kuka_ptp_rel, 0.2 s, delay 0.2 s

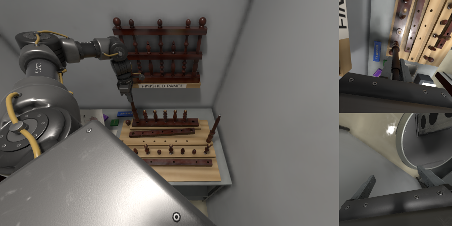R joints -33 27 -38 78 2 -35 45, 10 -298 622, 1 2 -100, 1 100 2, 110. L joints 94 76 -108 94 -76 0 58, 413 582 1057, 0 0 -100, -77 -64 0, 18. Torso joints 917. Base. Head 39 50. Camera 110 49 1608, 50 41 -77, 63 -78 0

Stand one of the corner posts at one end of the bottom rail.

R: PTP_REL {A1 0.01, A2 -0.04, A3 -0.03, A4 0.21, A5 0.08, A6 -0.34, A7 -0.04}
L: PTP_REL {A1 -1.49, A2 -0.39, A3 -0.36, A4 -1.18, A5 1.77, A6 -0.02, A7 -0.76}
L: GRIP(0.0)
